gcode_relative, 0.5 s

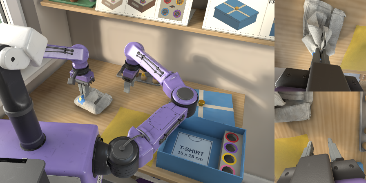R 567 -216 92, 4 13 -99, 95 -30 0, 45. L 483 -20 109, 0 0 -100, -39 -92 -1, 7. Base. Camera -364 -311 841, 77 4 -64, 7 -100 1

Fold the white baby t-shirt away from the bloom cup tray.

T2 G91 G1 X-32.4 Y11.5 Z-3.5 A-0.5 B-0.7 C0.1 S5.6
